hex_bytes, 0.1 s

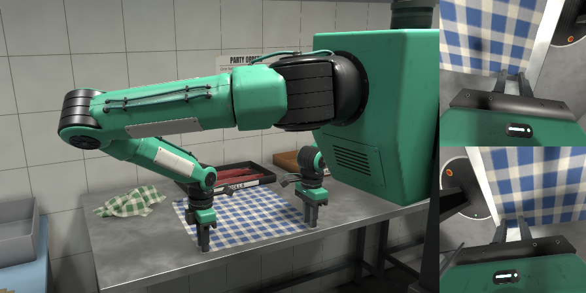R 272 553 1070, 0 100 0, -37 0 93, 26. L -60 553 943, 1 100 1, 36 0 -93, 26. Base. Camera 567, -1 27 96, 100 3 0

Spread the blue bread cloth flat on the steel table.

7EC7EE8068008017E8C3B8138387FA8018007E9C2A800800800
